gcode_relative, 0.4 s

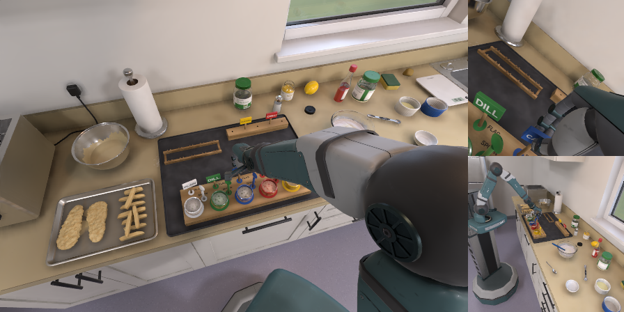R 308 460 112, -6 4 -100, 58 81 0, 2, tips 15 36 124, 24 52 125, 6 55 125. Base. Head 40 55. Camera -4 220 738, 44 37 -82, 64 -77 0

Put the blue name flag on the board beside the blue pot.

G91 G1 X1.1 Y-0.1 Z-11.2 A0.0 B0.0 C0.0 S0.0
